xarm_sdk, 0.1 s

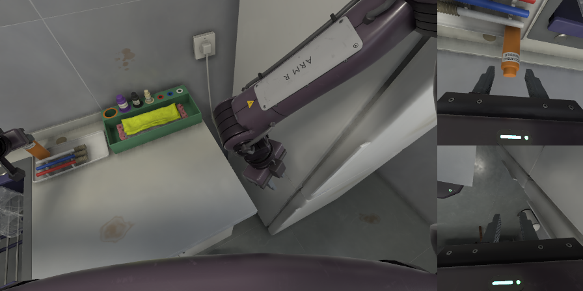R 362 -171 128, -8 -47 -88, 75 -61 26, 32. L 520 592 132, 60 38 -71, -53 85 0, 54. Base. Camera 126 0 657, 56 -3 -83, -5 -100 0
right.set_servo_cartesian([362.1, -171.3, 128.3, 163.8, 23.4, 44.4])
right.set_gripper_position(251)
left.set_servo_cartesian([519.7, 592.0, 132.3, -179.9, 44.8, -147.7])
left.set_gripper_position(415)
base.move(0.0, 0.0, 0.0)

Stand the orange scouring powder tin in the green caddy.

right.set_servo_cartesian([362.6, -171.3, 128.1, 163.8, 23.4, 44.4])
left.set_servo_cartesian([530.1, 599.0, 119.1, -180.0, 44.7, -147.7])
